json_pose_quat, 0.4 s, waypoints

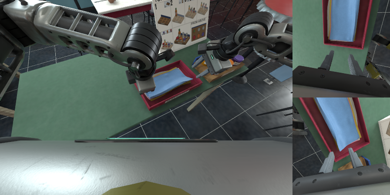R 425 -236 120, 24 17 -95, 92 27 28, 43. L 332 17 145, 30 4 -95, -91 -29 -30, 43. Base. Head 0 62. Camera 104 0 460, 47 0 -88, 0 -100 0
{"right": {"position": [0.425, -0.236, 0.120], "rotation": [0.046, 0.586, 0.796, 0.143], "gripper": 0.043}, "left": {"position": [0.332, 0.017, 0.145], "rotation": [0.109, -0.794, 0.588, -0.109], "gripper": 0.043}, "base": [0.000, 0.000, 0.000], "head": [0.000, 1.081]}

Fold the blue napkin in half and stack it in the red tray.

{"right": {"position": [0.410, -0.240, 0.149], "rotation": [0.015, 0.640, 0.763, 0.092], "gripper": 0.071}, "left": {"position": [0.347, 0.089, 0.164], "rotation": [0.047, -0.759, 0.646, -0.065], "gripper": 0.071}, "head": [0.001, 1.076]}
